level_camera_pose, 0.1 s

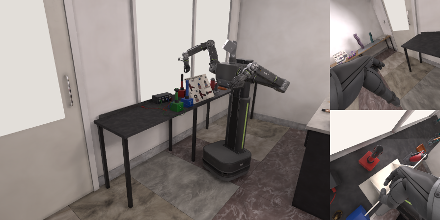R 227 428 2415, -19 86 -48, 45 51 73, 2, tips 15 28 90, 15 50 92, 5 37 63, -8 33 56, -18 33 50. L 526 392 1584, -30 94 18, 80 14 58, 81, tips 13 10 103, 18 -89 104, 3 -90 105, -11 -90 102, -24 -88 86. Base. Camera 743, 0 34 94, 100 1 0
R557607854481586452545551573002t500500500i500500500m500500500r500500500l500500500 L631598646470594518580514558081t500500500i500500500m500500500r500500500l500500500 B500500500

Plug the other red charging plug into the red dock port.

R557607854481586452545551573003l500500499 B465474508
